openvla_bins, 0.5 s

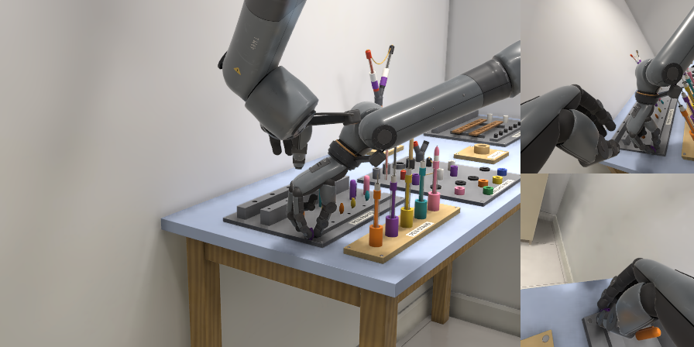R 95 103 1326, 0 96 28, -100 3 -8, 3, tips 16 36 124, 24 55 124, 6 55 125, -13 40 66. L 58 -32 1129, 11 68 72, 9 72 -69, 14, tips 17 -32 124, 25 -62 124, 6 -62 125, -14 -63 121. Camera 491, -1 -96 -28

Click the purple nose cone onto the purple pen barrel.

129 121 126 128 126 127 0 128 128 128 128 128 128 128 127 127 128 128 127 128 128 128 128 128 128 37 128 128 128 128 128 128 128 128 128 128 128 128
